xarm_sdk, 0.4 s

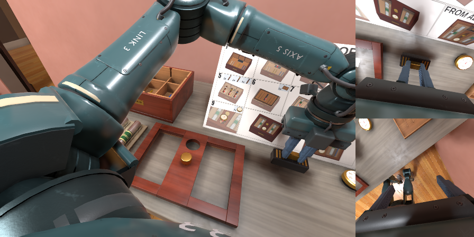R 299 -281 233, 1 0 -100, 0 -100 0, 110. L 458 30 68, 1 0 -100, 38 -93 0, 23. Base. Head 45 42. Camera 89 59 402, 53 53 -67, 71 -71 0
right.set_servo_cartesian([299.5, -280.6, 233.0, -179.9, -0.7, -0.1])
right.set_gripper_position(850)
left.set_servo_cartesian([457.5, 29.6, 68.3, 179.8, -0.5, 22.3])
left.set_gripper_position(177)
base.move(0.0, 0.0, 0.0)
head.move(45.0, 42.0)

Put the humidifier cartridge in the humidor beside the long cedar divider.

right.set_servo_cartesian([299.3, -280.4, 233.1, -179.9, -0.7, -0.1])
left.set_servo_cartesian([444.1, 106.1, 118.5, 179.8, -0.4, 22.3])
left.set_gripper_position(7)
base.move(0.0, -0.1, 0.0)
